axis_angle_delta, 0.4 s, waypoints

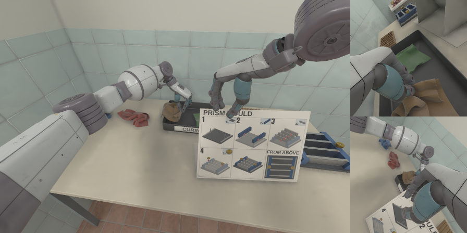R 554 -106 342, 0 0 -100, 78 63 0, 24, tips 21 35 154, 30 80 155, 6 80 155. L 891 28 80, -1 0 -100, 4 100 0, 0, tips 21 -47 153, 33 -62 155, 5 -60 153. Base. Head 6 40. Camera 211 9 588, 76 7 -64, 10 -100 0

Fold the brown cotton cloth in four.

right position: 0.1 0.0 0.0; rotation: 0.99 -0.13 0.03 0.1; gripper: 2.5; thumb: 0.0 0.0 0.0; middle: 0.0 0.0 0.0
left position: -0.1 -3.5 -2.1; rotation: -0.15 -0.95 0.29 0.2; thumb: 0.4 -2.7 -1.1; index: -0.5 1.9 -0.9; middle: 0.1 0.7 -0.4
base: 0.0 0.0 0.0
